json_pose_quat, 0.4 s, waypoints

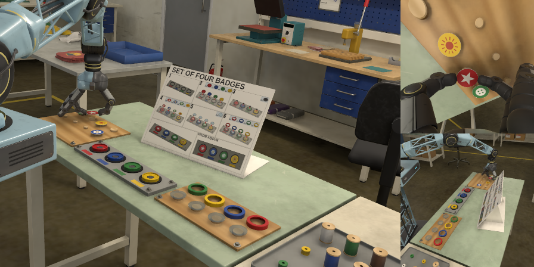R 858 386 24, 0 0 -100, -60 80 0, 42, tips 0 -33 158, 30 116 164, 0 32 160, -30 118 162. Camera -482 -787 615, 83 43 -34, 49 -87 9
{"arm": {"position": [0.858, 0.386, 0.024], "rotation": [0.000, -0.318, 0.948, 0.000], "gripper": 0.042, "thumb": [0.000, -0.033, 0.158], "index": [0.030, 0.116, 0.164], "middle": [0.000, 0.032, 0.160], "ring": [-0.030, 0.118, 0.162]}}

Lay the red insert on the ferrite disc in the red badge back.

{"arm": {"position": [0.730, 0.290, 0.040], "gripper": 0.039, "thumb": [0.000, -0.033, 0.157], "index": [0.030, 0.121, 0.160], "middle": [0.000, 0.030, 0.160]}}
